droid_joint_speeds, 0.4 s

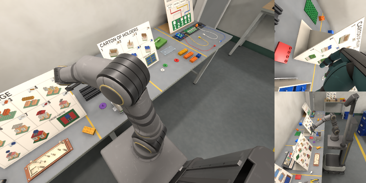R joints -21 11 -1 112 -49 74 72, 416 -11 971, -37 -39 -84, 75 -67 -2, 42, tips 12 2 104, 12 77 105, 5 36 62. Torso joints 505. Base. Head -40 55. Camera -5 113 1467, 44 -37 -82, -64 -77 0

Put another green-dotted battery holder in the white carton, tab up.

[0.06, -0.02, 0.02, 0.09, -0.49, -0.87, -0.61, 0.47, 0.000, 0.000, 0.000, 0.000, 0.000, 0.000, 0.000, 0.000, 0.000, 0.000, 0.000, 0.000, 0.000, 0.00, 0.00]
